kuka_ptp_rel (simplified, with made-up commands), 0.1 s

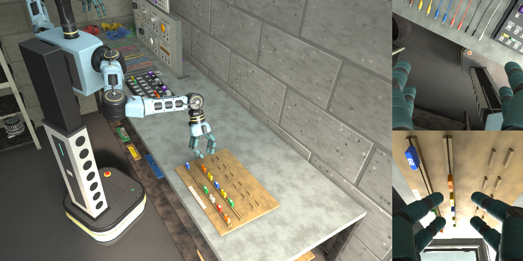R joints 98 140 -102 105 56 -81 -5, 74 -716 957, -19 -40 -90, 90 -43 1, 33, tips 18 -25 131, 19 25 131, -19 25 131, -19 -24 131. L joints 153 53 -122 98 -52 107 -50, 401 270 1261, 0 0 -100, 0 -100 0, 112, tips 19 66 131, 19 -66 131, -19 -66 131, -19 66 131. Torso joints 732. Base. Camera -718 -1222 1828, 64 44 -63, 58 -82 1

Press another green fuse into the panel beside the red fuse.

R: PTP_REL {A1 0.62, A2 0.05, A3 0.31, A4 -4.44, A5 0.61, A6 1.75, A7 -4.23}
